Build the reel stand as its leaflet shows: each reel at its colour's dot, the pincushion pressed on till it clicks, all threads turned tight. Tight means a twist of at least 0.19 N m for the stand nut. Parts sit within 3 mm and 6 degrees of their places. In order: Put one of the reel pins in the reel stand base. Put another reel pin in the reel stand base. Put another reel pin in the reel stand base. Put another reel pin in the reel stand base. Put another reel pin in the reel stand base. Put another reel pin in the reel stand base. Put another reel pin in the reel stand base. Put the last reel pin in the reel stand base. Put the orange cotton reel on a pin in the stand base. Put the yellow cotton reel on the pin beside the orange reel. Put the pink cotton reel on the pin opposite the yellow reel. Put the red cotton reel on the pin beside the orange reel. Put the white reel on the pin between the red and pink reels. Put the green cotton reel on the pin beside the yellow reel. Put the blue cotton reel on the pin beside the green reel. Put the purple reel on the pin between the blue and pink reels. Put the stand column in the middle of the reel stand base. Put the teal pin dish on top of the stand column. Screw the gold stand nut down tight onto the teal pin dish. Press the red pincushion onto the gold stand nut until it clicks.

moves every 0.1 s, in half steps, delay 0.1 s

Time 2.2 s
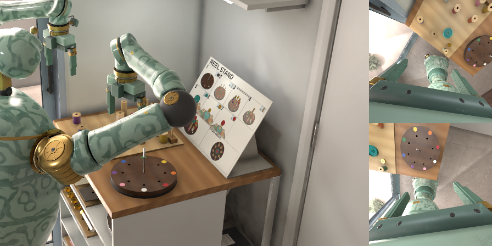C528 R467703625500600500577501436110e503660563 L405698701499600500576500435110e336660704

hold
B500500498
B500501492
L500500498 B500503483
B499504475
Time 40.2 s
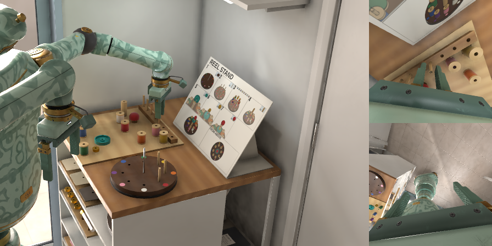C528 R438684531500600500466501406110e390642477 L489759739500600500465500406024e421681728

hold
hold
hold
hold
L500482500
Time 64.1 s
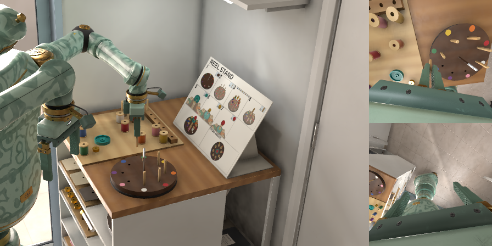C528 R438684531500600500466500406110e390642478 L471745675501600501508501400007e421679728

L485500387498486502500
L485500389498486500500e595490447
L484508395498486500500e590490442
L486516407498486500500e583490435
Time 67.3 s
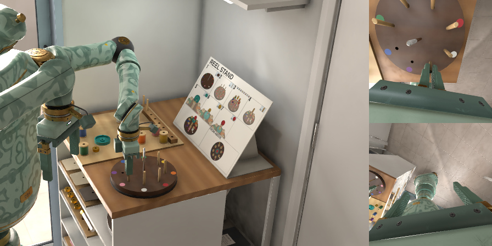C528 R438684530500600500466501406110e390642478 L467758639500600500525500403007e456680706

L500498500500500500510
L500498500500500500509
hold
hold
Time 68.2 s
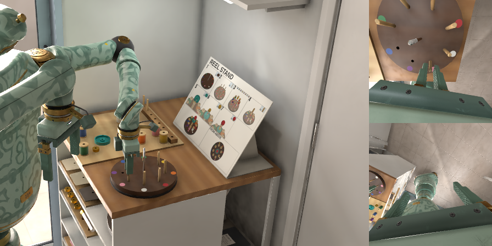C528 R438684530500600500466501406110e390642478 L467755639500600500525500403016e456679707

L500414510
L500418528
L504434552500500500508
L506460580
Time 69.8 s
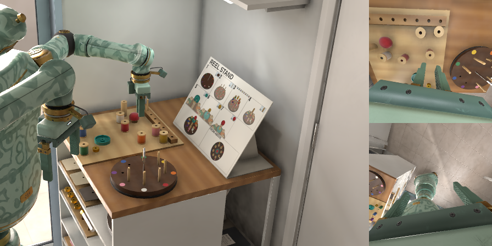C528 R438684530500600501466501406110e390642477 L473741710500600499525499403024e404685731

L507510610e494508499
L509510610e498510498
L509508610e512508498
L507510612e516506498
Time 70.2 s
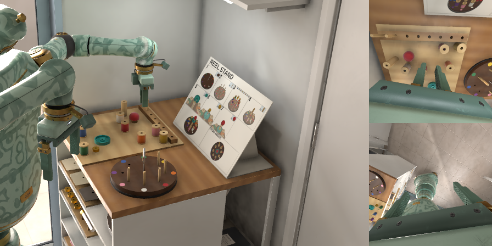C528 R438684531500600501466501406110e390642478 L474743733500600499525499403024e402688731

L509508610e528502498
L507510602e534498497
L506512594e540496496
L505518574
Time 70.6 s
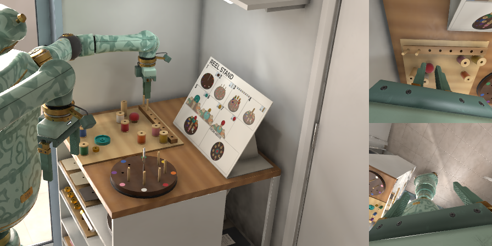C528 R438684531500600501466501406110e390642477 L476745755500600498525498403024e408688730

L504522550
L502516526
L502506510
L500502502
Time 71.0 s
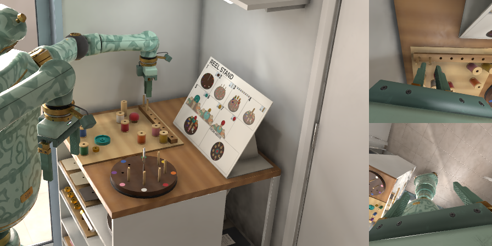C528 R438684531500600500466501406110e390642477 L477749764500600499525499403024e414687729

L500502500
hold
hold
hold
L500508500
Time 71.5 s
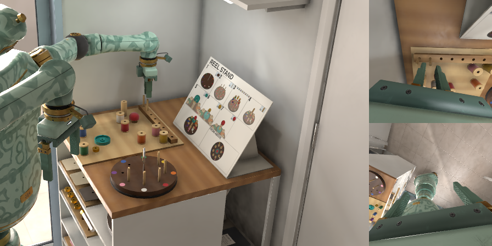C528 R438684531500600500466501406110e390642478 L477749764500600500525499403024e414687729

L498520500
L498530500
L498534500502500500500
L500528500
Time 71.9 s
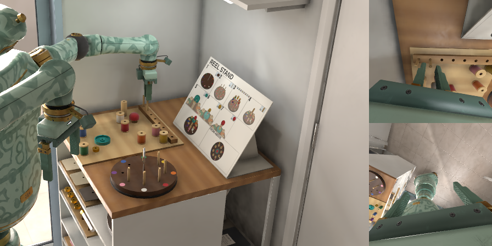C528 R438684531500600500466501406110e390642478 L476753764500600499525499403024e414687729

L500520500
L500510500
hold
hold
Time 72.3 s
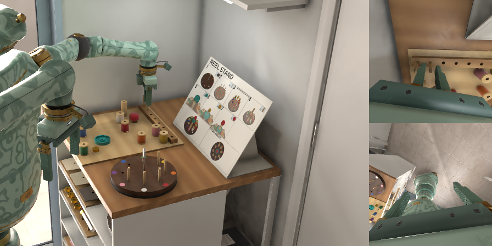C528 R438684531500600500466501406110e390642478 L476758764500600500525500403024e415687729

L498498500500500500476
hold
L500500500
L500500500
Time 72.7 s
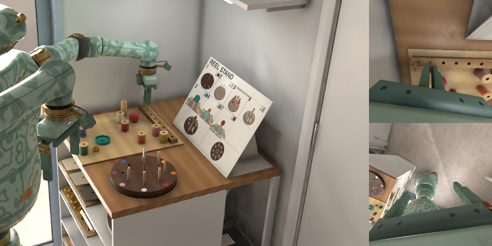C528 R438684531500600500466501406110e390642478 L476758764500600500525500403007e415687729

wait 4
L502500500
hold
hold
hold
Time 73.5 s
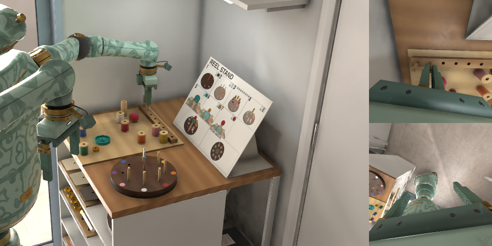C528 R438684530500600500466501406110e390642478 L477758764500600500525500403007e416687729

L498486500
L500468498
L498448490
L497440478e476502504
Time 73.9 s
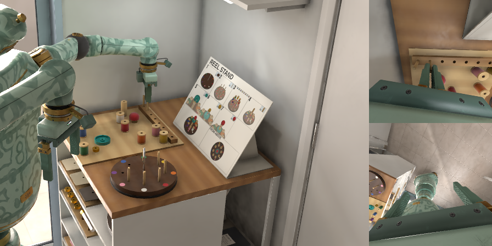C528 R438684531500600500466500406110e390642478 L477754764500600500525500403007e415687729

L493452455498496500500e470510505
L492472432498492500500
L489488413498490502500
L487496399498486502500
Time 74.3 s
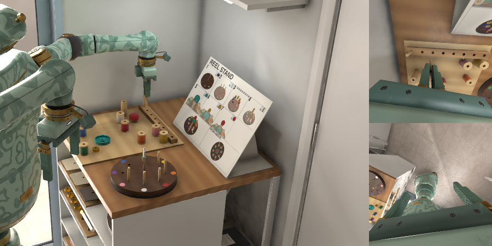C528 R438684531500600500466500406110e390642478 L476745753501600501529501404007e408688730

L486500393498484500500e470500503
L487500391496484501500e480502501
L487502391496484501500e490496502
L488502395496484501500e494494501
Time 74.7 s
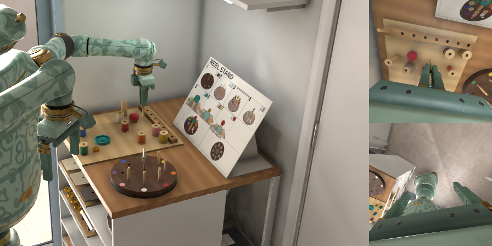C528 R438684531500600500466500406110e390642478 L473744731501600501539501408007e401688731

L488500393498484500500e506488501
L488498393498484500500e512484502
L486502393498484502500e520488501
L487500391496484503500e530490499
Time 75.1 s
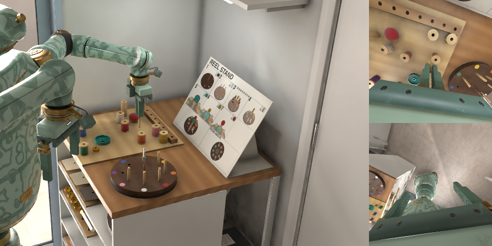C528 R438684530500600500466500406110e390642478 L471745706501600501551501414007e403685731

L487500391496484501500e538486498
L485502391498484500500e550486494
L487500391498484500500
L488502393498484500500
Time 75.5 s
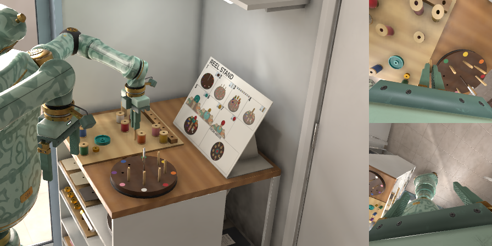C528 R438684531500600500466500406110e390642478 L469745687501600501560500420007e410683731

L487510401498484500500
L489518413498486500500
L492528436498488500500
L494534462498492500500
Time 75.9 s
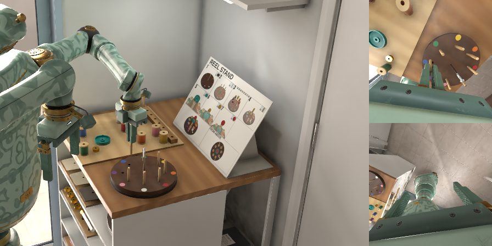C528 R438684530500600500466500406110e390642478 L467747667501600501568500426007e426679727

L496526484498494500500
L497512496
hold
L500500500
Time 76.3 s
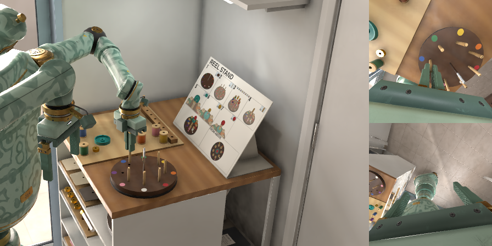C528 R438684531500600500466501406110e390642478 L466752664500600500571500429007e431679725

L500500500
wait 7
L498498500
hold
hold
hold
L498502498
L497504496502500500500
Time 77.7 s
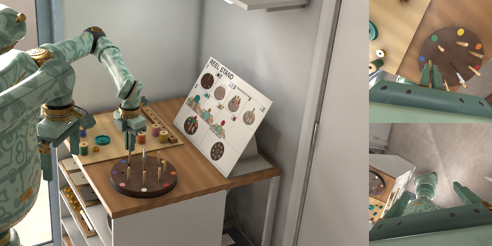C528 R438684530500600500466501406110e390642478 L466752664500600500570500429007e431679725

L495506497
L498508498502500500500
L498510500
L498510500
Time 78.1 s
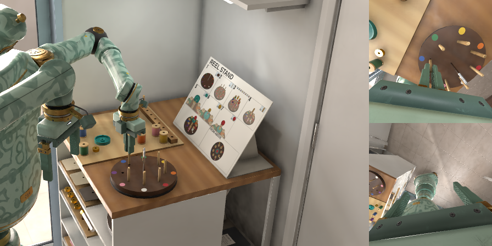C528 R438684530500600500466501406110e390642478 L465753664500600501570501429007e432679724

L500510500
L500510500
L500510500
L498510500
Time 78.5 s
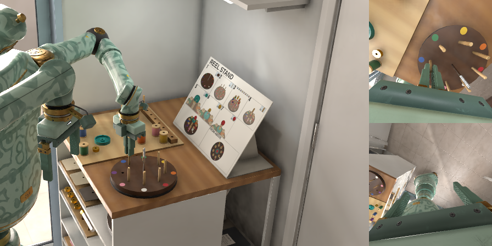C528 R438684530500600500466501406110e390642478 L465756664500600501571501429007e433679724

L498510500
L498510500
L500506500
hold
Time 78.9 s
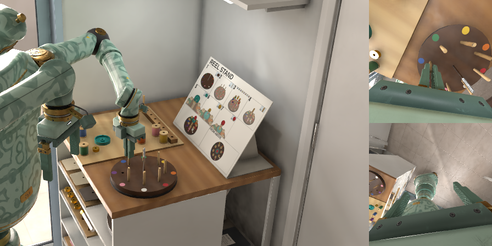C528 R438684530500600500466501406110e390642478 L465758664500600501570501429007e433679723

hold
hold
L500500500
L500498500500500500510
L500498500500500500509
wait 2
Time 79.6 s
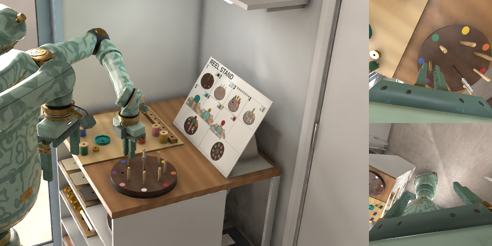C528 R438684530500600500466501406110e390642478 L465758664500600501570501429016e434679723

hold
hold
L498480500
L498458502
L499438508
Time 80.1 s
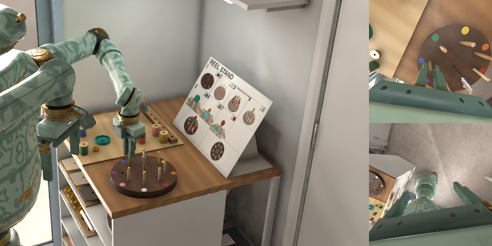C528 R438684530500600500466501406110e390642478 L465756664500600502570501429016e433679724

L501426520500498500508
L501436546500492500500
L503460572500486500500e427516523
L505484596500476500500e418524521
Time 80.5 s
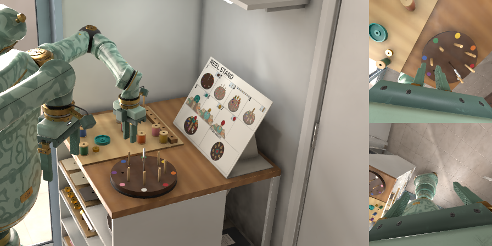C528 R438684530500600501466501406110e390642478 L466743669501600501572500431024e425679727

L506500608500470502500e418524519
L507506614500466502500e429518511
L507506614500466500500e434514508
L508506616500464500500e444510504
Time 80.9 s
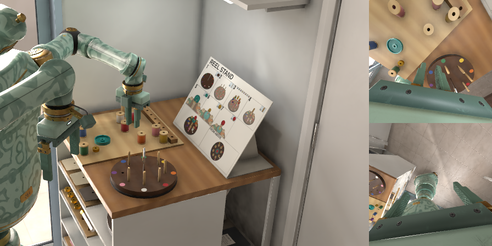C528 R438684531500600501466501406110e390642477 L467741690500600501584500446024e408683731

L505506613502466500500e462514500
L505506615502466500500e470508501
L507506614500466500500e482508499
L508506616500464500500e492506499
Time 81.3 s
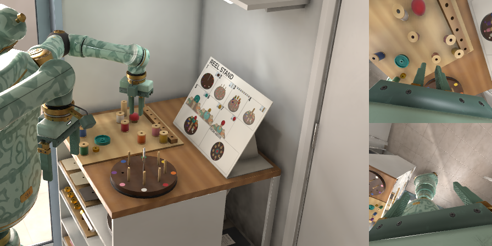C528 R438684531500600501466501406110e390642477 L468742713500600500595500469024e399686731

L507506614502464500500e502502500
L506506616502464500500e506502499
L507506614502466500500e518502499
L507506614502466500500e530498499
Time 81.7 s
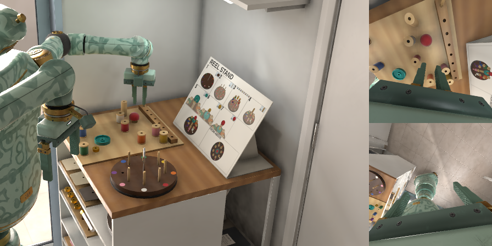C528 R438684531500600501466501406110e390642477 L470744738500600499600500494024e399687731

L509506612502466500500e540498498
L508506608502466500500
L507510596504466499500
L506516576504472499500
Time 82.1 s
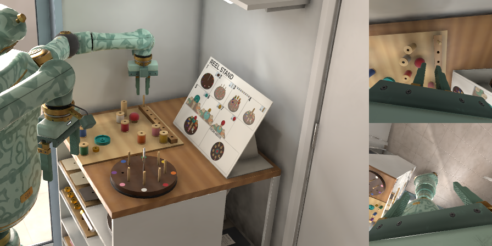C528 R438684531500600501466501406110e390642477 L472746763499600499598501522024e410685730

L504518552504480499500
L502514528
L502508510
L498504502502498500500
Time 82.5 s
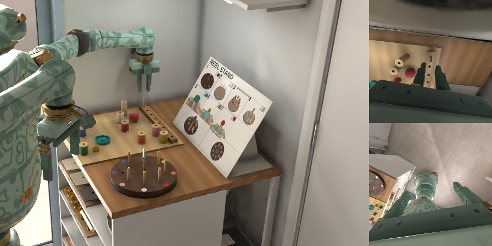C528 R438684531500600500466501406110e390642477 L472749772500600499594501533024e416684729

hold
hold
hold
hold
L500508500
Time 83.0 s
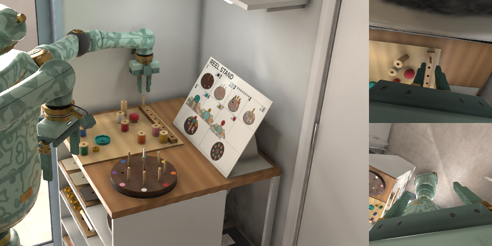C528 R438684531500600500466501406110e390642478 L472749772500600500594500534024e415684729

L500520502
L500530502
L500534502
L498530502
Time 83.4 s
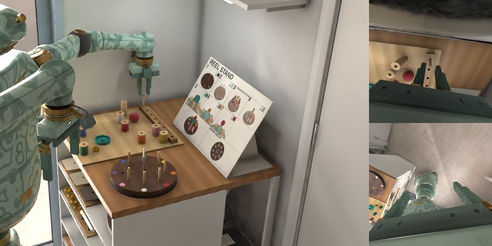C528 R438684531500600500466501406110e390642478 L472753773500600500594500534024e417684729

L498520500
L500510500
L500502500
hold
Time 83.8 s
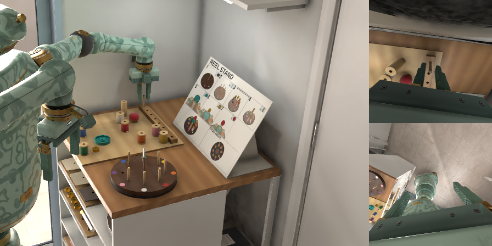C528 R438684531500600500466501406110e390642478 L472758773499600500594500534024e419684729

L498498500500500498476
hold
L500500500
hold
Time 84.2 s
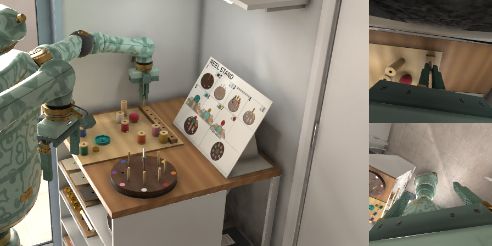C528 R438684531500600500466501406110e390642478 L472758773500600500594500534007e418684729

hold
hold
L500484498
L499464496e483504505
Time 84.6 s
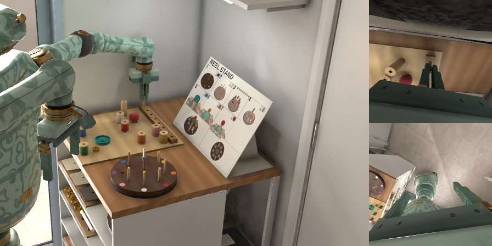C528 R438684531500600500466501406110e390642478 L472758773500600500594500534007e418684729

L498446488e471502506
L496438474500502500500e467502509
L492450449500508502500e451502508
L490468423500514502500e442506507
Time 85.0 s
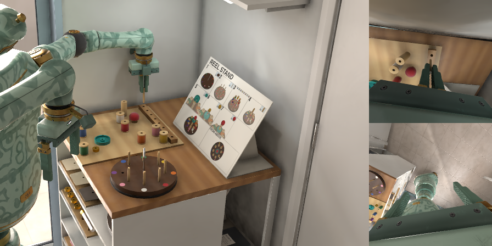C528 R438684531500600500466500406110e390642478 L472747769501600500594499533006e412685730

L489482403498522502500e446510504
L488488393496530501500
L489492388498534500500
L487494389498534502500e472500500
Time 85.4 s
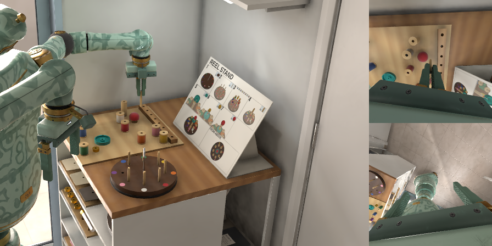C528 R438684531500600500466500406110e390642478 L470743749501600501599499515006e401686731

L487492389496532503500e482500501
L487492387496532501500e488498500
L487494387498534502500e498496500
L489492388498534502500e510496500
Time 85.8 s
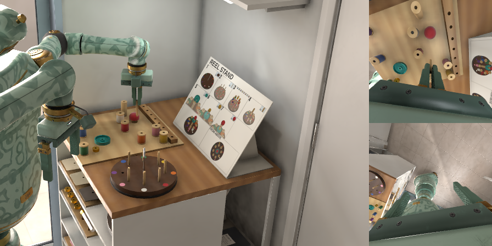C528 R438684531500600500466500406110e390642478 L468741725501600501600499492006e396686731

L489494388498534500500e514492502
L487494389498534500500e524492500
L487492387498534502500e536490501
L487492389498534502500e548488499
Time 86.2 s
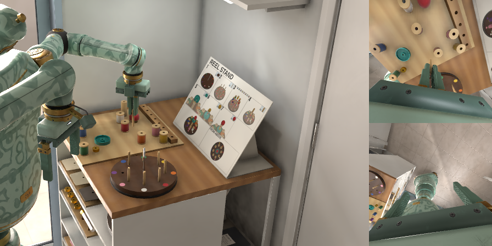C528 R438684530500600500466500406110e390642478 L465739699501600501594500465006e401684731

L487494387498534500500e558486495
L487494387498534500500e570486491
L487492387498534502500e583484485
L487494387498534502500
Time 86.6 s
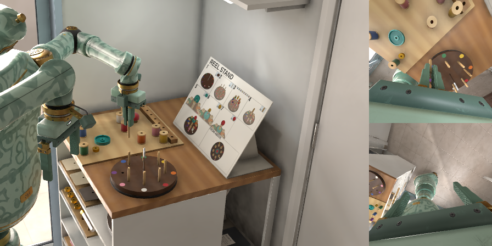C528 R438684531500600500466500406110e390642478 L463738679501600501584500446006e411682731

L487500391498534500500
L489512399498532500500
L489536417498526502500
L491556441498520502500
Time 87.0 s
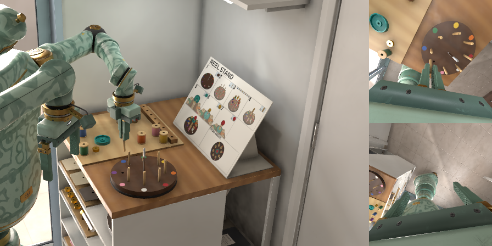C528 R438684530500600500466500406110e390642478 L461739657501600501569500427006e431677724

L495558466
L496550484
L497532496
L498516500
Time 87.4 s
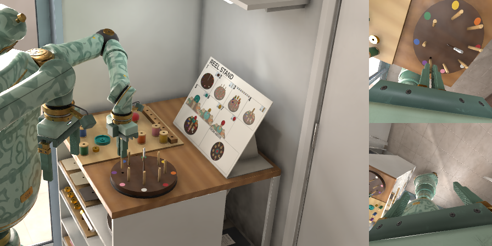C528 R438684531500600500466500406110e390642478 L461751651500600501564501423006e442678718

hold
L500502500
hold
hold
hold
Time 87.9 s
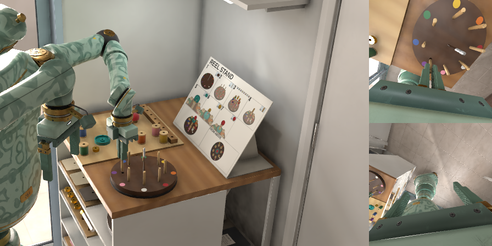C528 R438684530500600500466501406110e390642477 L461752651500600500564500423006e442679718

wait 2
L500500500
L502504502498500502500
L502506502497500505500
L500508502498500502500
L500510502
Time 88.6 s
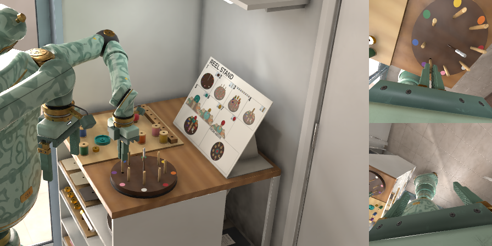C528 R438684530500600500466501406110e390642477 L461753651498600499564500423006e442679718

L500510500
L500510500
L498510500
L498510500
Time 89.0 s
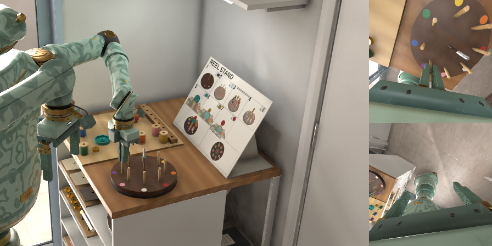C528 R438684530500600501466501406110e390642477 L461755651498600499564501423006e442679718

L500510500
L500510500
L500510500
L500508500
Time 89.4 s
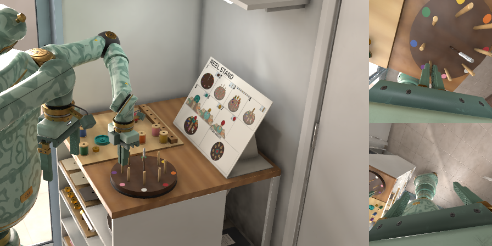C528 R438684530500600500466501406110e390642478 L461757651498600499564501423006e443680718

L498504500
hold
hold
L498502500
L498500500500500500510
